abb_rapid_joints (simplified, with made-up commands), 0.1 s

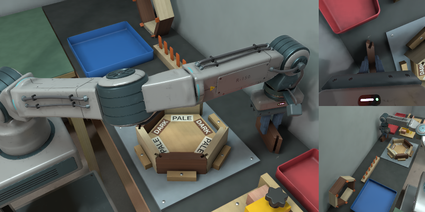R joints -120 -73 -105 55 -68 88 -76, 617 -379 34, 0 0 -100, -93 36 0, 17. Torso joints 398. Camera 117 -742 654, 34 65 -68, 86 -51 -7
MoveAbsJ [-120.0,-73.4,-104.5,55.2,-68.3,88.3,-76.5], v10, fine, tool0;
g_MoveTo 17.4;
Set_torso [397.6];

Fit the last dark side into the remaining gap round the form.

MoveAbsJ [-120.1,-72.9,-104.3,54.8,-68.0,88.9,-76.7], v20, fine, tool0;
g_MoveTo 0.0;
